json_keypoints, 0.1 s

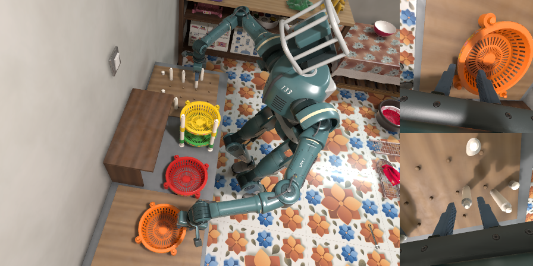R 352 -414 104, -1 -1 -100, -36 -93 1, 40. L 614 411 106, 22 -7 -97, 91 -33 23, 40. Base. Camera 713 675 1219, -20 -52 -83, -96 25 8
{"right": {"points": [352.7, -413.2, 224.3, 362.8, -385.9, 104.1, 340.9, -441.7, 104.5]}, "left": {"points": [587.7, 420.1, 222.9, 641.5, 401.3, 113.2, 587.0, 421.3, 99.3]}, "base": [0.0, 0.0, 0.000]}

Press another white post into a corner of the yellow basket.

{"right": {"points": [352.2, -415.0, 189.9, 362.6, -386.8, 69.9, 340.8, -442.6, 69.8]}, "base": [0.1, 0.1, 0.000]}
